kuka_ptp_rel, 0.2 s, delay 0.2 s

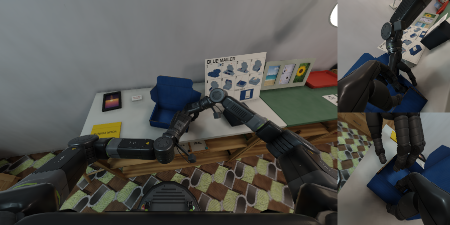R joints 53 37 -57 85 93 -67 -55, 481 -114 842, 1 9 -100, 6 99 9, 14, tips 15 30 124, 21 59 125, 4 60 125, -13 58 122, -27 63 109. L joints 50 20 -87 120 -22 -73 63, 417 -81 910, 62 -16 -77, -63 50 -60, 33, tips 15 -22 124, 21 -69 125, 4 -71 126, -12 -72 121, -28 -73 109. Torso joints 298. Base. Head 0 48. Camera 88 -1 1385, 64 0 -77, 0 -100 0

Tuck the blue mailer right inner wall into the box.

R: PTP_REL {A1 0.99, A2 -1.37, A3 -0.22, A4 -2.43, A5 1.39, A6 -2.89, A7 -4.00}
R: GRIP(7.9)
R: SET_thumb({thumb_x 0.1, thumb_y -3.5, thumb_z 0.1})
R: SET_index({index_x 0.1, index_y 1.6, index_z -0.1})
R: SET_middle({middle_x 0.0, middle_y -3.1, middle_z 0.1})
R: SET_ring({ring_x 0.0, ring_y -1.4, ring_z 0.4})
R: SET_little({little_x 0.0, little_y -2.6, little_z 0.0})
L: GRIP(33.7)
